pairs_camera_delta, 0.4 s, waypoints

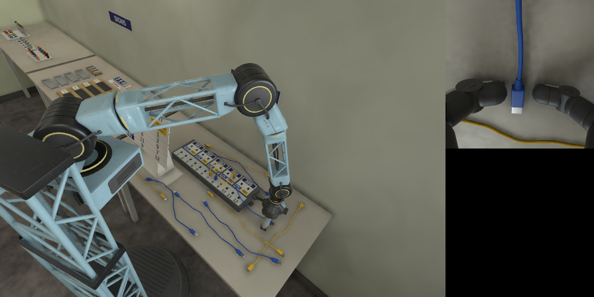R 218 350 1177, -5 73 68, 50 -57 65, 26, tips 0 -26 157, 30 125 157, 0 24 159, -30 124 157. Base. Camera 1050, 6 -72 -69

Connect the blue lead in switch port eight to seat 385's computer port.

position x=+0 y=+0 z=+0 rotation rx=+0.0 ry=-0.1 rz=+0.0 grip=-9 thumb thumb_x=+0 thumb_y=+4 thumb_z=+1 index index_x=+0 index_y=+0 index_z=+0 middle middle_x=+0 middle_y=-4 middle_z=+1
